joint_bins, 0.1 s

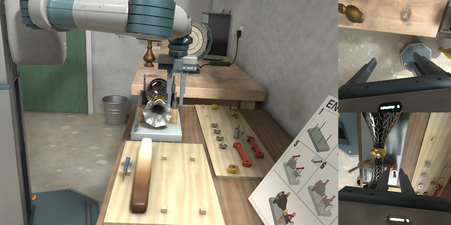R joints 92 56 -99 123 -93 84 -9, 501 -282 908, 0 0 -100, 97 -25 0, 30. L joints 106 70 -80 138 112 -102 71, 380 331 1078, 0 0 -100, 0 -100 0, 128. Torso joints 686. Base. Camera 180 -1302 1237, 27 91 -33, 96 -26 5

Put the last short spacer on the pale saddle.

132 128 131 128 133 132 128 60 128 128 128 128 128 128 128 255 128 128 128 128
